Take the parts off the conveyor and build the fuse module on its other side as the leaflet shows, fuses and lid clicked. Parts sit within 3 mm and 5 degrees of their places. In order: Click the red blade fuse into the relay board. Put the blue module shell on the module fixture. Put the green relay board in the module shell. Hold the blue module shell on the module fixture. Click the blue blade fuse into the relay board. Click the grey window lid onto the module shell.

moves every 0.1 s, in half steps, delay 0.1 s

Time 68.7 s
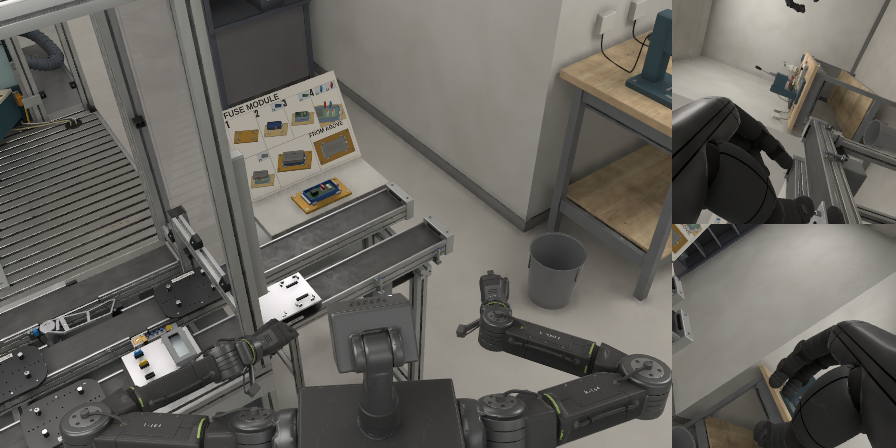C543 R574813520526577557495442581026t513520604i520558605m505559605r492534555l482533550e627786433 L454819495516579560417544464015t513480604i513441606m505463562r491466555l482467550e374779413

B471539480
B473536482
L502498498 B476533483
B478529485
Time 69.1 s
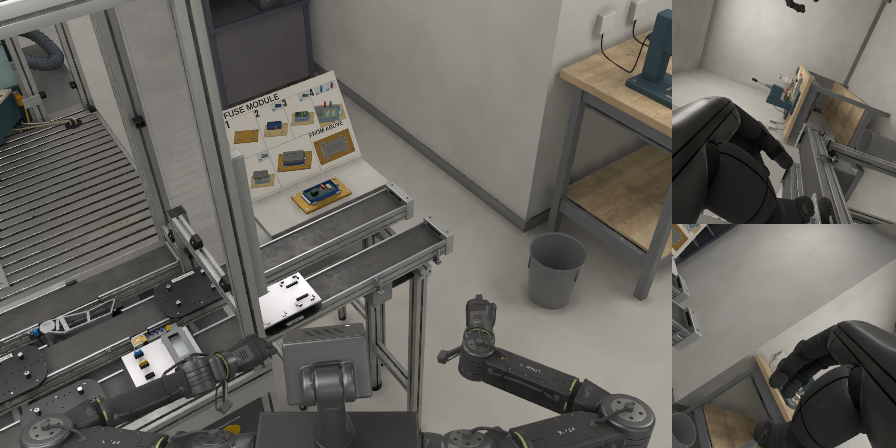C543 R565813502530577556500442581026t513520604i520558605m505559605r492534555l482533550e612786412 L443819485520579559415544469015t513480604i513441606m505463562r491466555l482467550e358779408

B480526487
B483523488
B486520490
B488516492
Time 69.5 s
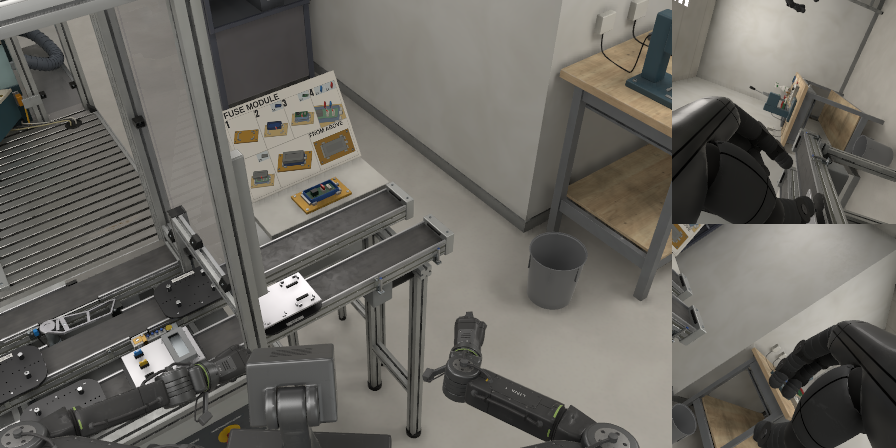C543 R558813491532577554503442581026t513520604i520558605m505559605r492534555l482533550e601786398 L436819479522579558414544473015t513480604i513441606m505463562r491466555l482467550e347779405

B491512494
B494508496
B496505497
hold
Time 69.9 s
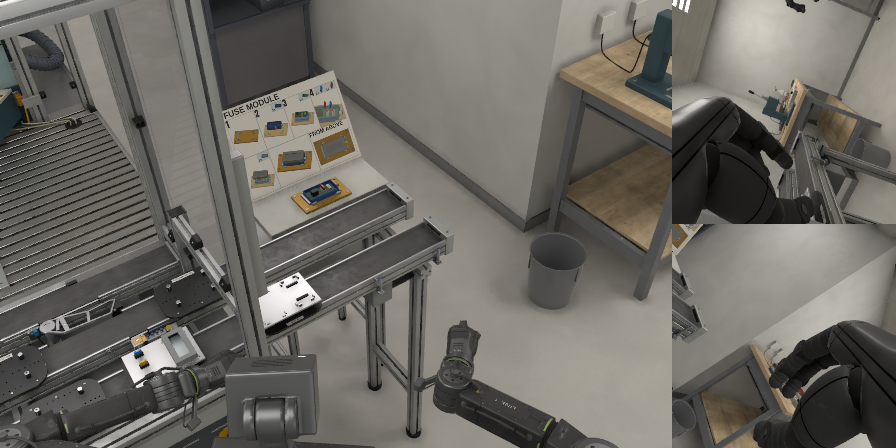C543 R554813485533577554505442581026t513520604i520558605m505559605r492534555l482533550e596786392 L432819476523579557414544475015t513480604i513441606m505463562r491466555l482467550e342779404

hold
hold
L484502506496498502500t500502501i500499500
L464504515492498504500
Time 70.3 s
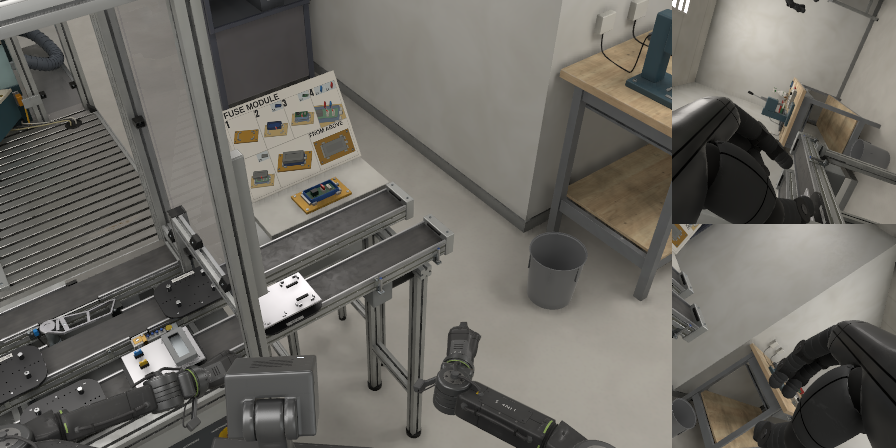C543 R554813485533578554505442581026t513520604i520558605m505559605r492534555l482533550e595786391 L432819476523579557414544475015t513480604i513441606m505463562r491466555l482467550e342779404

L435508529486496506500
L415512541480494508500
L397514552476492510500
L387514558474492510500
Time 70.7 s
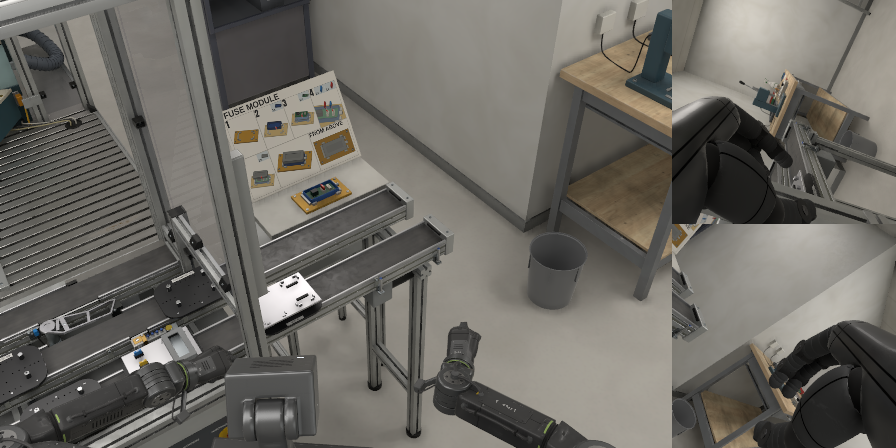C543 R554813485533577554505442581026t513520604i520558605m505559605r492534555l482533550e595786391 L423821480519583552413539470018t513482605i513440606m505463562r491466555l482467550e341777402

L381514560472492510500
L379514560472492510500
L377514560472492510500
L375514560472492512500
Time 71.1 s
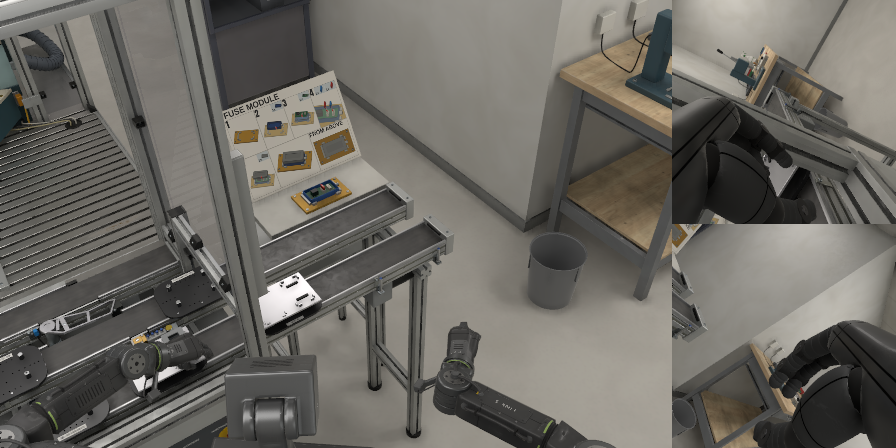C543 R554813485533578554505442581026t513520604i520558605m505559605r492534555l482533550e595786391 L404824490512591539413528461018t513482605i513440606m505463562r491466555l482467550e341776402

L375516562472490512500
L375518562470490513500
L375518564470490513500
L377520564470490513500e537520585
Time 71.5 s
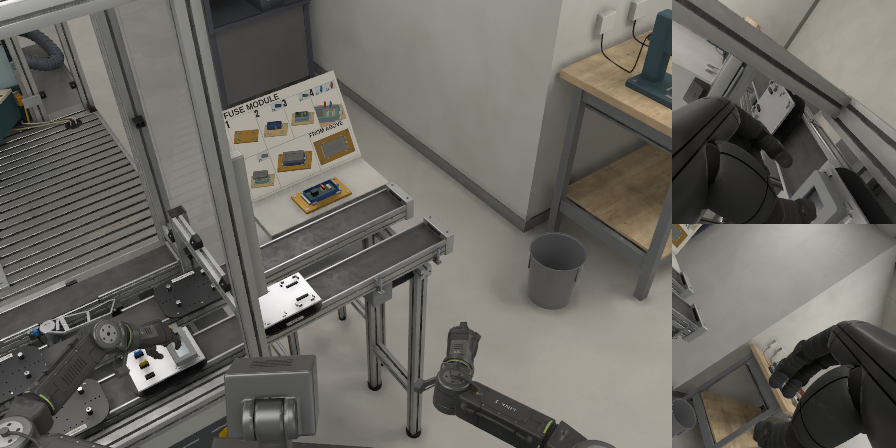C543 R554813485533577554505442581026t513520604i520558605m505559605r492534555l482533550e595786391 L383827500505597524413516453018t513482605i513440606m505463562r491466555l482467550e343779409

L391532560476492512500
L411544552482492512500
L439550539488494508500
L466544525
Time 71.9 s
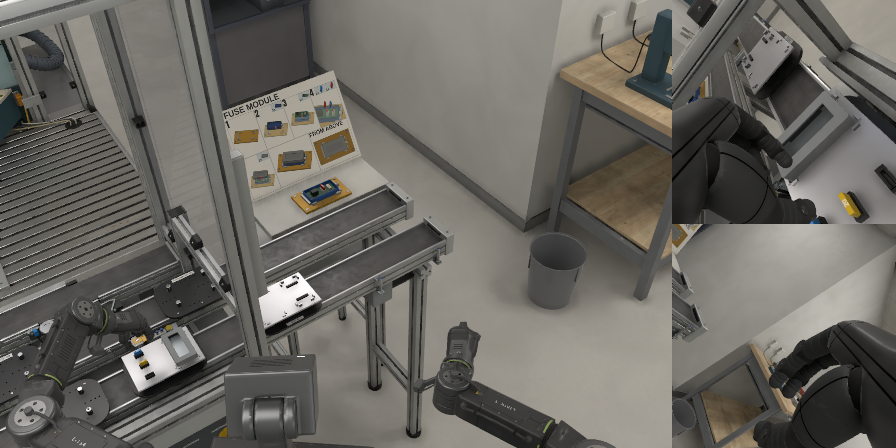C543 R554813485534578554505442581026t513520604i520558605m505559605r492534555l482533550e595786391 L364832510499600509415504448018t513482605i513440606m505463562r491466555l482467550e350783423

L484530514
L494516506500500504500
hold
hold
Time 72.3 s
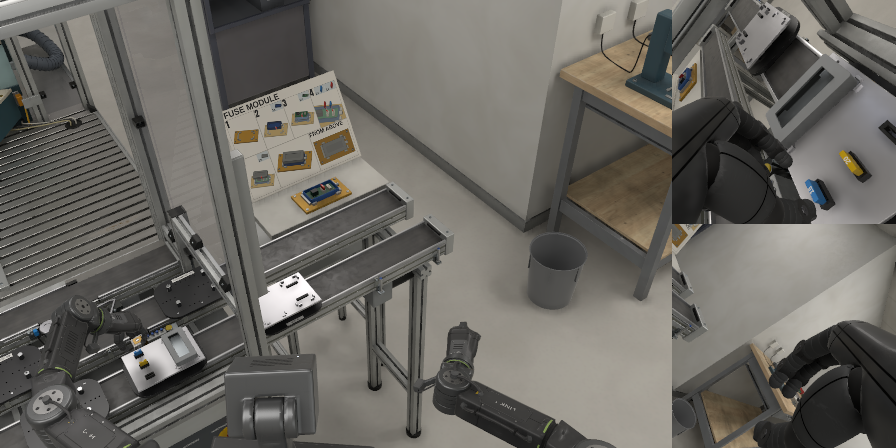C543 R554813485534578554505442581026t513520604i520558605m505559605r492534555l482533550e595786391 L359838514497600506415501447018t513482605i513440606m505463562r491466555l482467550e354786429

hold
hold
L502508498
L500518498500498502500
L500524498
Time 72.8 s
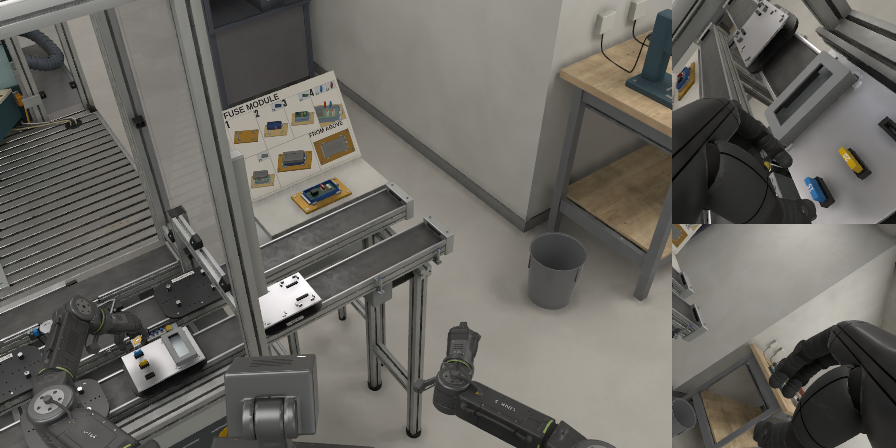C543 R554813485534578554505442581026t513520604i520558605m505559605r492534555l482533550e595786391 L359839514497600506415500447018t513482605i513440606m505463562r491466555l482467550e354786430

L500524498
L502520498500500500500
L502516498
L500510496
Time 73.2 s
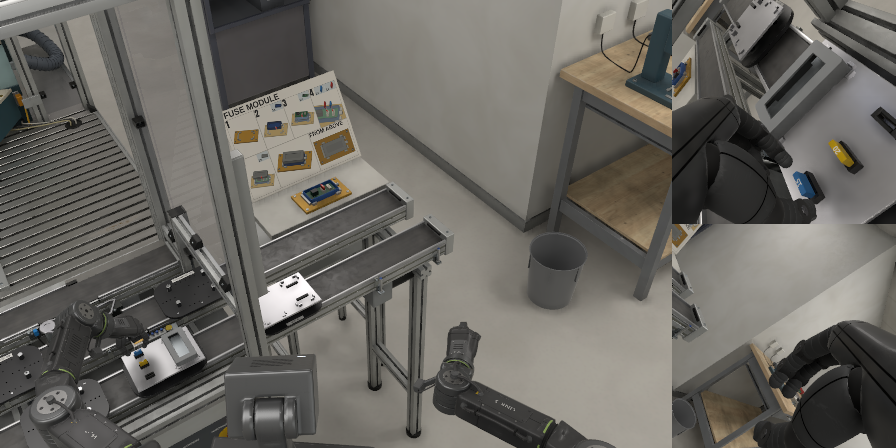C543 R554813485534578554505442581026t513520604i520558605m505559605r492534555l482533550e595786391 L359843514496600506416500446018t513482605i513440606m505463562r491466555l482467550e355788430

hold
hold
L502498498
Lt500495500i500504500
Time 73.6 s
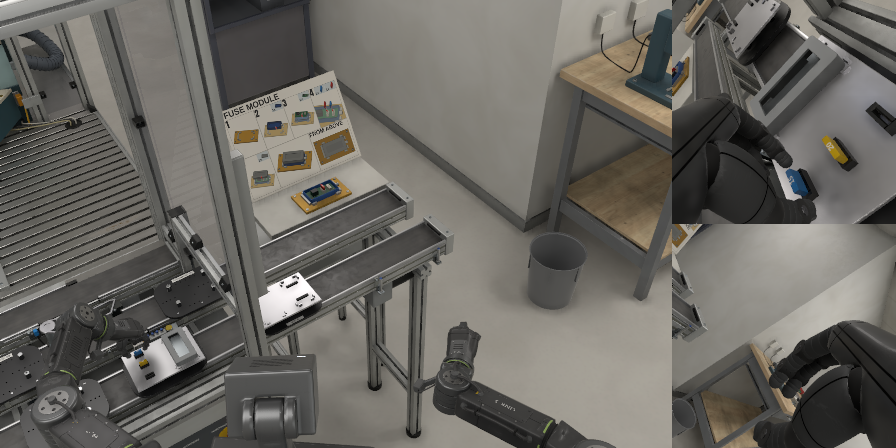C543 R554813485534577554505442581026t513520604i520558605m505559605r492534555l482533550e595786391 L359844514496600506416500446018t513482605i513440606m505463562r491466555l482467550e355788430

Lt500493500i500506500
Lt500493500i500506500
Lt500494500i500506500
Lt500494500i500506500
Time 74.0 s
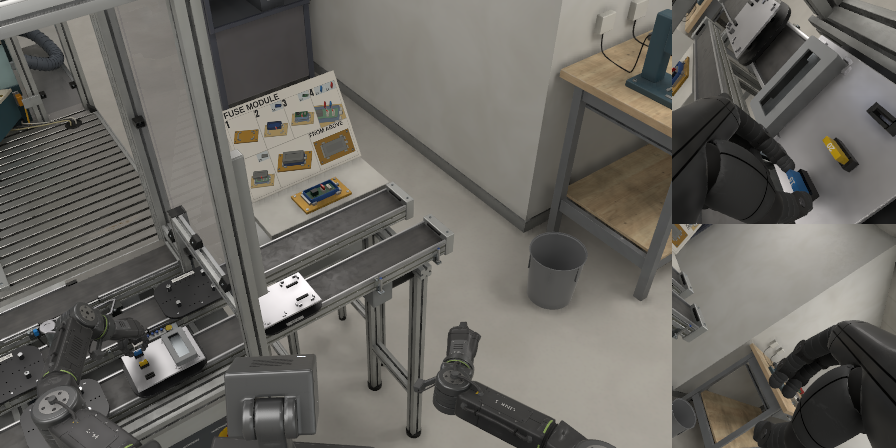C543 R554813485534578554505442581026t513520604i520558605m505559605r492533555l482533550e595786391 L359844514496600506416500446009t513476605i513445606m505463562r491466555l482467550e355788430

Lt500496499i500505499
Lt500491497i501509497m500500499r500500498l500500499
Lt501486495i502514495m500500497l500500498
L500496498t501485495i502514495r500500497
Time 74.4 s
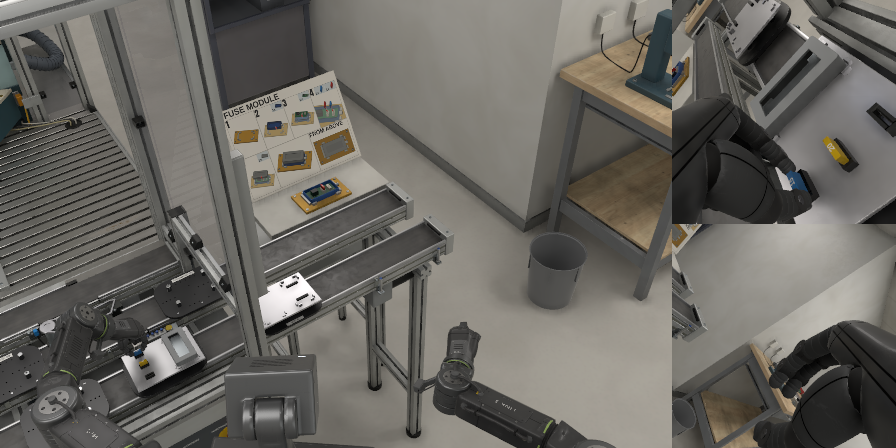C543 R554813485534577554505442581026t513520604i520558605m505559605r492533555l482533550e595786391 L359844514496600506416500446007t513475605i513447606m505463561r491466555l482467549e355788430

L500488498t502484495i503515495m500500497l501500498
L500476496m500500497r500500498l501500498
L502458496t501485495r500500498
L502446496m500500497r500500498l500500498
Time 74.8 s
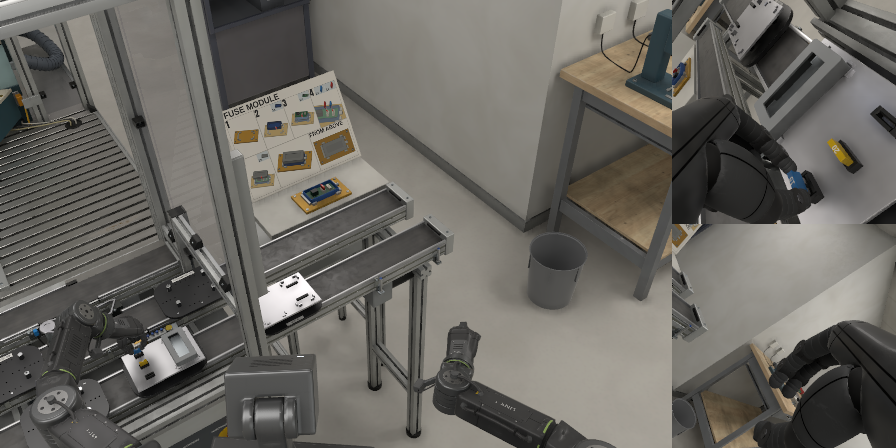C543 R554813485534578554505442581026t513520604i520558605m505559605r492533555l482533550e595786391 L359842514496600506416500446006t513474605i514448606m506463557r492467552l483467546e355788430

L502446496
L502454498t502485495m500500498r500500498l500500498
L500472498m500500498r500499498l500499498
L500484498
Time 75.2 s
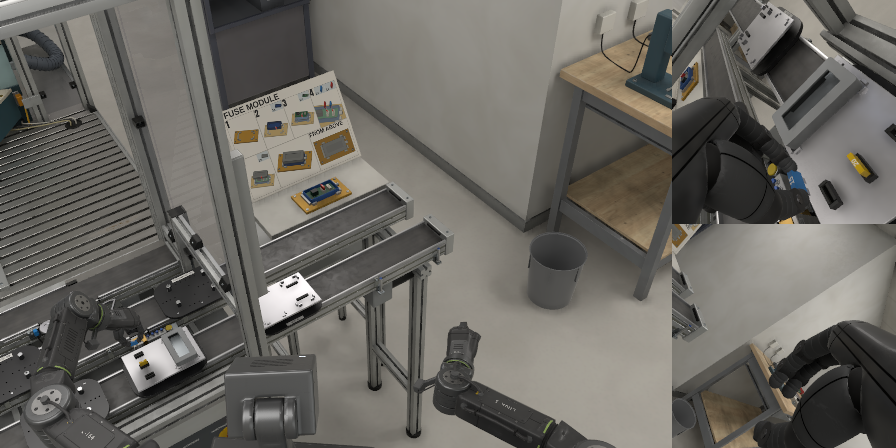C543 R554813485534577554505442581026t513520604i520558605m505559605r492534555l482533550e595786391 L359834514496600506416500446006t512474605i514447606m506463555r492467550l482467544e354785429

hold
Lt503485495m500499499r500499499l500499499
hold
hold
